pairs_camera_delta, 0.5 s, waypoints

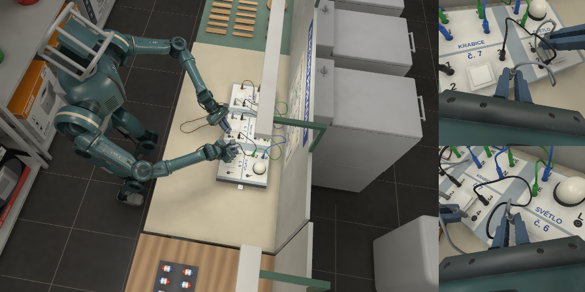R 76 22 1669, 56 -4 83, 59 72 -37, 12. L 44 -82 1720, 53 74 41, -63 67 -38, 11. Base. Camera 1572, 3 -47 -88

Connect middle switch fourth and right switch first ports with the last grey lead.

R: position x=+5 y=-1 z=+10 rotation rx=+0.2 ry=-0.4 rz=+0.3 grip=-12 | L: position x=+2 y=+6 z=+6 rotation rx=+0.4 ry=+0.2 rz=-0.1 grip=-11 | base forward=+0 left=+0 turn_left=+0.0
